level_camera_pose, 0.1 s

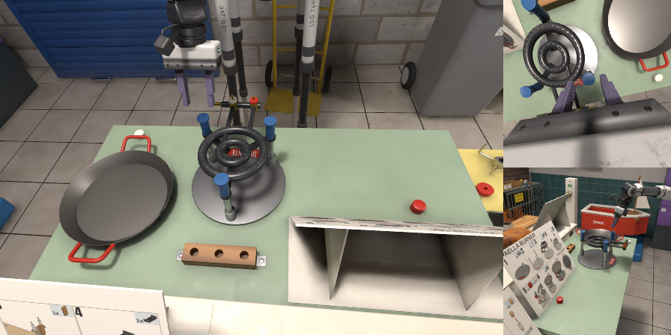R -145 396 503, -4 96 -28, -99 0 14, 46. Base. Camera 616, -5 79 61, 100 7 0
R464599376496596472401500514046 B500500500

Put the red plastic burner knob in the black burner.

R464598376496596472401500514046
